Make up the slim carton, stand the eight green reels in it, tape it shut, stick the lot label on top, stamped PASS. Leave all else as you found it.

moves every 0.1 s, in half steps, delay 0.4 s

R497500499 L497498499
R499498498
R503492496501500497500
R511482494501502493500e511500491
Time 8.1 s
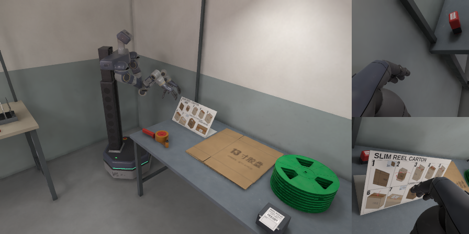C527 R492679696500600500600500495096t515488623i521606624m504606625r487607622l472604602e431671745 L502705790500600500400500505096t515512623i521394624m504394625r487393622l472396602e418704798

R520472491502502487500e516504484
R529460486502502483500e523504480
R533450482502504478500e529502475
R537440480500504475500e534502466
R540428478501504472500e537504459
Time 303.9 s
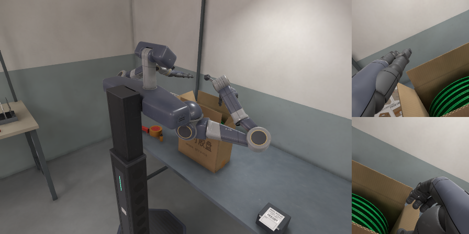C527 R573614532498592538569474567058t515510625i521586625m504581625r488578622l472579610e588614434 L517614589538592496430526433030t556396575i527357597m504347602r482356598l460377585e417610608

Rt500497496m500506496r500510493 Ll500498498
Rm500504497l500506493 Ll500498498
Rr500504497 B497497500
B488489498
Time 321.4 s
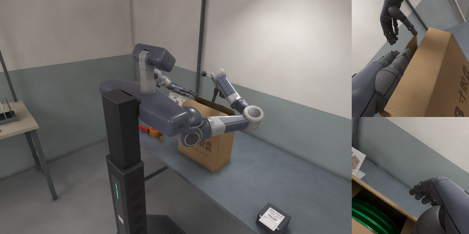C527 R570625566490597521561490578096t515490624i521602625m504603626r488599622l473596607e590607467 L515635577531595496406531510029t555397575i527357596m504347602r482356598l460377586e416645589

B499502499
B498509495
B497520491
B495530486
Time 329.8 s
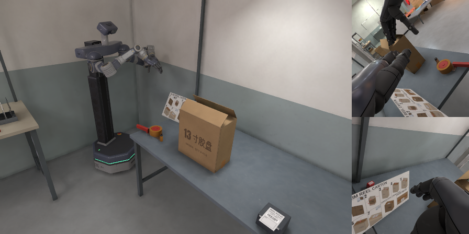C527 R460625710515597518596490474096t515488623i521604625m504606626r488606622l472605602e378607653 L450635765509595470473531591029t555397575i527357596m504347602r482356598l460377586e422645861

hold
R495510491500506500500t500505501i500498500m500498499r500499500l500499501
R492524482501516502500t500514501i500490500m500490499r500490500l501493504
R489546467501528502500t500515501i500489500m500489500r500489500l501491505
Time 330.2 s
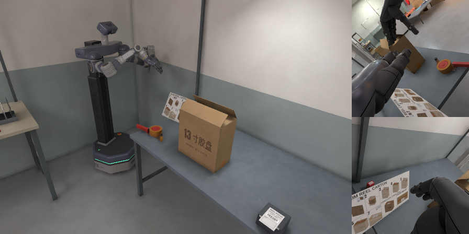C527 R460625710515597518596490474096t515488623i521604625m504606626r488606622l472605602e378607653 L450635766509595470472531591029t555397575i527357596m504347602r482356598l460377586e422645861

R487566455501540502500t500513500i500491499m500487500r500489500l500492504
R483578448502546504500t500505500i500492499m500488500r500489500l500490504e487522489
R483582443502550504500t500504500m500495500r500496500l500496502e487520489
R483582443502552504500i500496500m500496500r500496500l500497501
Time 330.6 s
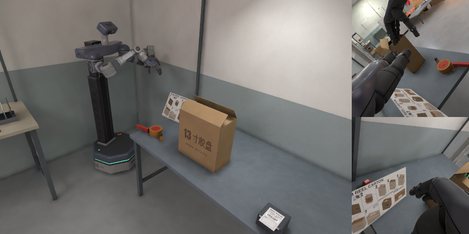C527 R460628707516597517594491466086t515497624i521596626m504600625r488600622l472601604e377608653 L450635765509595470472531591029t555397575i527357596m504347602r482356598l460377586e422645861

R483582443502552504500t500507500m499500500r500497500l500497501
R483582443502550504500t500501500m500498500r500497500
R484582442502550504500l499502499e501536502
R484584442502550504500l499503499e507534508
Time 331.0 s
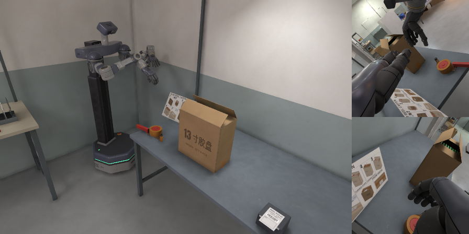C527 R456648694519598511572494431066t515507624i521587625m504588625r488590622l472591608e374615650 L450635765509595470472531591029t555397575i527357596m504347602r482356598l460377586e422645861

R485584444502550504500m500499500e508540510
R484582445502550504500e506544511
R483582443500552504500e507544512
R484582442500552504500e509544516
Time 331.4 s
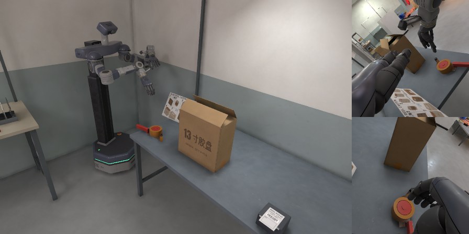C527 R453667681520598506541497409063t515508624i521586625m504587625r488587622l473588610e374623650 L450635765509595470472531591029t555397575i527357596m504347602r482356598l460377586e422645861

R485582444501550502500e507544517
R485582444501550502500e508540518
R484582445502550504500
R484578447502548504500
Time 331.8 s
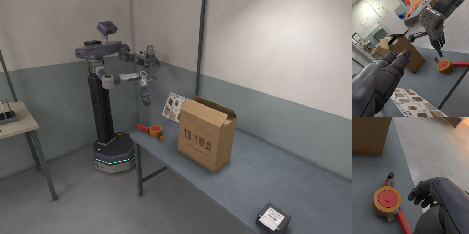C527 R450686668518598500503499400063t515508624i521586625m504586625r488587622l472588609e375633652 L450636765509595470472531591029t555397575i527357596m504347602r482356598l460377586e422645861

R486570450501544502500
R490550465501532502500
R493530479501520502500
R495514491
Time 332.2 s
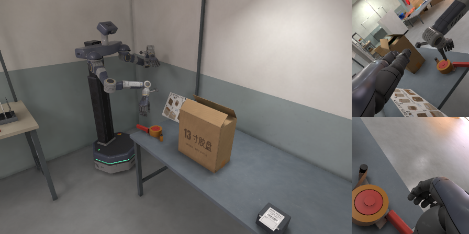C527 R447704656514599495466500406063t515508624i521586625m504586625r488587622l472588609e377642657 L450635765509595470472531591029t555397575i527357596m504347602r482356598l460377586e422645861

R498502496
R499498498499500498500
hold
R498498501500500500500
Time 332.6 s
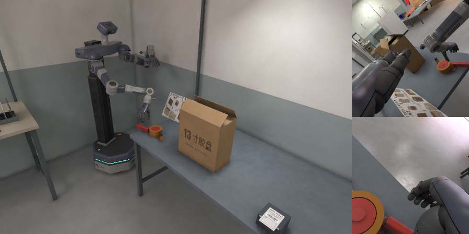C527 R445712650512599493450500413063t515508624i521586625m504586625r488587622l472588609e378646660 L450635765509595470472531591029t555397575i527357596m504347602r482356598l460377586e422645861

hold
Re498516508
Re493536516
Re489546522
Re491548525
Re493546529
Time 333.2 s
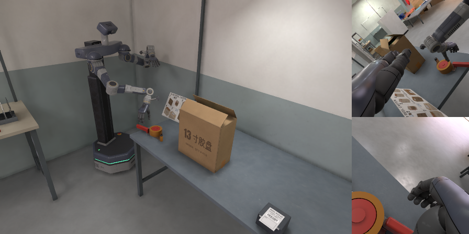C527 R446712650512599493450500413063t515508624i521586625m504586625r488587622l472588609e378648661 L450635765509595470472531591029t555397575i527357596m504347602r482356598l460377586e422645861

Re495542532
Re496538534
Re497536536
Re498534538
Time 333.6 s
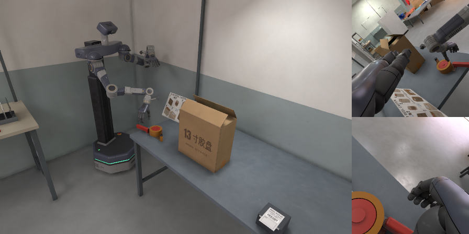C527 R445712650512599493450500413063t515508624i521586625m504586625r488587622l472588609e376658666 L450636765509595470472531591029t555397575i527357596m504347602r482356598l460377586e422645861

Re502530540
Re502526540
Re503524539
Re504522541
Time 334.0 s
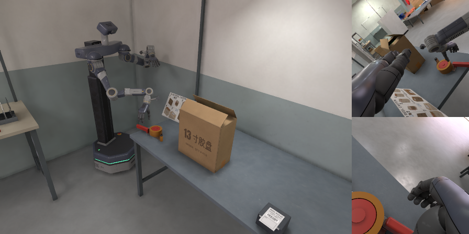C527 R445712650512599493450500413063t515508624i521586625m504586625r488587622l472588609e375666674 L450635765509595470472531591029t555397575i527357596m504347602r482356598l460377586e422645861

Re507518542
Re507516542
Re509512541
Re508508535
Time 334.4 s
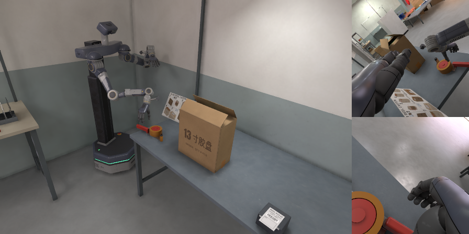C527 R445712650512599493450500413063t515508624i521586625m504586625r488587622l472588609e375672682 L450636765509595470472531591029t555397575i527357596m504347602r482356598l460377586e422645861

hold
hold
R497502499
R497512499
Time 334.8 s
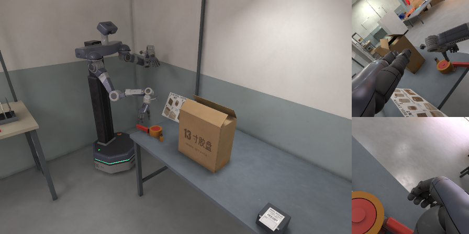C527 R445712650512599493450500413063t515508624i521586625m504586625r488587622l472588609e376674689 L450635765509595470472531591029t555397575i527357596m504347602r482356598l460377586e422645861

R497524499
R498544501
R498560501
R498560501
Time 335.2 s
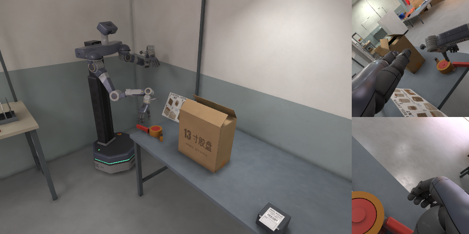C527 R445713650512599493450500413063t515508624i521586625m504586625r488587622l472588609e376675691 L450635765509595470472531591029t555397575i527357596m504347602r482356598l460377586e422645861

R498552501
R497544499
R497536499t500504500i500495500m500496500r500496500l500498500
R498526501t500505500i500494500m500495500l500497500
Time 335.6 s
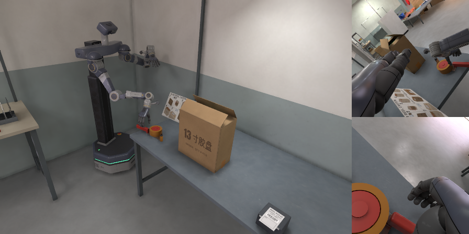C527 R445725650512599493450500413063t515508624i521586625m504586625r488587622l472588609e375676693 L450635765509595470472531591029t555397575i527357596m504347602r482356598l460377586e422645861

R498518501i500494500m500495500r500495500l500498499
R499508498t500504500i500495500m500495500r500495500
Rt500504500i500495500m500495500r500495500
R497498499t500504500i500495500m500495500r500495500l499497499
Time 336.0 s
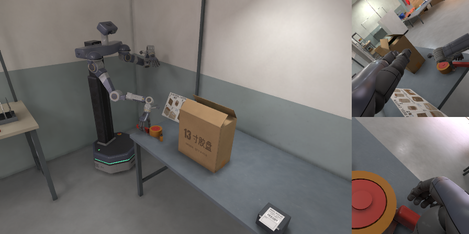C527 R445733651512599493450500413057t515511624i521582625m504583625r488584622l473584611e376676694 L450635765509595470472531591029t555397575i527357596m504347602r482356598l460377586e422645861

Rt500504500i500496500m500495500r500495500l500494500
Rt500504500i500496500m500495500r500495500l500494500
Rt500504500i500496500m500495500r500494500l500494500
Rt500504500i500496500m500495500r500494500l500494500
